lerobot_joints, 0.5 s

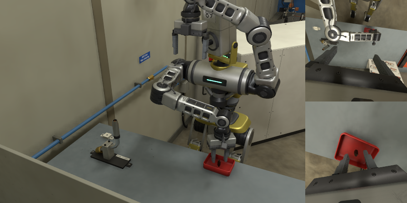R joints 90 -10 -102 91 -91 78 61, 307 127 46, 0 0 -100, 65 -76 0, 44. L joints 155 -4 -115 48 157 -115 53, 341 -15 517, 0 0 -100, 0 100 0, 110. Torso joints 418. Base. Camera 1211 432 821, -72 -52 -46, -57 82 -4
{"right_j1.pos": 89.6, "right_j2.pos": -9.5, "right_j3.pos": -102.1, "right_j4.pos": 91.2, "right_j5.pos": -90.6, "right_j6.pos": 78.0, "right_j7.pos": 60.5, "right_grip.pos": 40, "left_j1.pos": 155.1, "left_j2.pos": -4.4, "left_j3.pos": -115.3, "left_j4.pos": 47.8, "left_j5.pos": 157.2, "left_j6.pos": -115.2, "left_j7.pos": 52.8, "left_grip.pos": 100, "t1.pos": 417.7, "forward.pos": 0.0, "left.pos": 0.0, "turn_left.pos": 0.0}

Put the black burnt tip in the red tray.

{"right_j1.pos": 100.1, "right_j2.pos": -4.2, "right_j3.pos": -91.4, "right_j4.pos": 100.3, "right_j5.pos": -80.4, "right_j6.pos": 86.1, "right_j7.pos": 63.8, "right_grip.pos": 40, "left_j1.pos": 155.2, "left_j2.pos": -4.3, "left_j3.pos": -115.3, "left_j4.pos": 48.2, "left_j5.pos": 157.2, "left_j6.pos": -114.9, "left_j7.pos": 52.9, "left_grip.pos": 100, "t1.pos": 418.6, "forward.pos": 0.0, "left.pos": 0.0, "turn_left.pos": 0.0}
